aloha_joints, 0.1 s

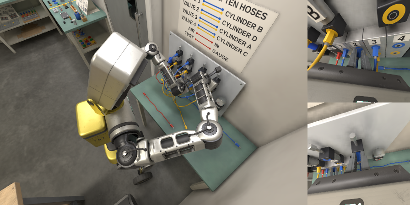R joints 104 14 -102 86 59 -59 -109, 605 23 309, 72 19 -67, 25 -97 -1, 13. L joints 92 21 -125 97 36 -89 -90, 554 200 146, 68 53 -51, 20 -80 -56, 13. Torso joints 463. Base. Camera 110 -379 986, 16 51 -84, 93 -37 -5
[1.609, 0.371, -2.185, 1.688, 0.623, -1.561, -1.570, 0.12, 1.809, 0.252, -1.788, 1.499, 1.030, -1.021, -1.905, 0.11, 0.463, 0.000, 0.000, 0.000]

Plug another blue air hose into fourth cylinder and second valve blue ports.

[1.609, 0.370, -2.184, 1.683, 0.624, -1.558, -1.574, 0.00, 1.810, 0.251, -1.789, 1.492, 1.033, -1.026, -1.908, 0.00, 0.463, 0.000, 0.000, 0.001]
